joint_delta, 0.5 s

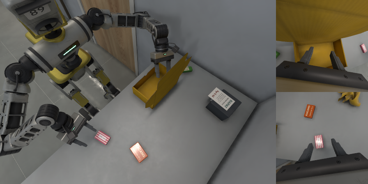R joints 49 54 -32 129 -116 102 42, 429 -228 133, 46 10 -88, 21 -98 0, 61. L joints 49 58 -31 109 -101 79 16, 500 244 141, 46 -40 -79, -42 -88 20, 56. Torso joints 302. Base. Camera 683 -156 785, -31 32 -90, 77 63 -4

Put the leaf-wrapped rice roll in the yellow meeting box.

R509498483497500501510500 L553522447483434636603487 B500500500
